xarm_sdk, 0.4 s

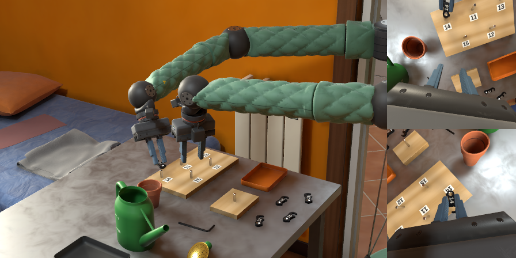R 979 -140 66, -4 57 -82, 100 5 0, 16. L 932 18 143, 0 -17 -99, -100 0 0, 41. Camera 1500 1529 961, -32 -85 -41, -93 37 -3
right.set_servo_cartesian([978.8, -139.6, 66.1, -179.7, -35.0, 93.0])
right.set_gripper_position(122)
left.set_servo_cartesian([932.4, 18.4, 142.7, 179.8, -9.8, -90.0])
left.set_gripper_position(313)

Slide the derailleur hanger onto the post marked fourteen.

right.set_servo_cartesian([982.3, -139.1, 62.6, -179.9, -34.9, 93.1])
right.set_gripper_position(2)
left.set_servo_cartesian([931.8, 17.5, 143.4, 179.9, -9.7, -90.0])
